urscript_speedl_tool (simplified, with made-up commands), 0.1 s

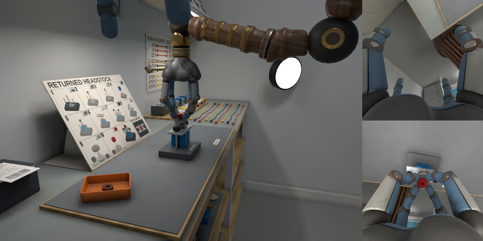R -1 168 830, -1 100 0, 81 1 59, 32, tips 0 -26 179, 25 0 179, 0 26 179, -26 0 179. L -112 -47 249, 0 100 0, 15 0 99, 195, tips 0 110 179, 110 0 179, 0 -110 179, -110 0 179. Base. Camera 322, 0 23 97, 100 0 0

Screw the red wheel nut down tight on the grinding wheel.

right: speedl(in_tool([0.000, 0.000, 0.000, 0.01, -0.01, -1.80]), a=5)
right: rq_move(212)
right: set_thumb([0.000, 0.000, 0.000])
right: set_index([0.000, 0.000, 0.000])
right: set_middle([0.000, 0.000, 0.000])
right: set_ring([0.000, 0.000, 0.000])
left: speedl(in_tool([0.000, 0.000, 0.000, 0.00, 0.00, 0.00]), a=5)
left: rq_move(0)
left: set_thumb([0.000, 0.000, 0.000])
left: set_index([0.000, 0.000, 0.000])
left: set_middle([0.000, 0.000, 0.000])
left: set_ring([0.000, 0.000, 0.000])
set_base([0.000, 0.000, 0.00])
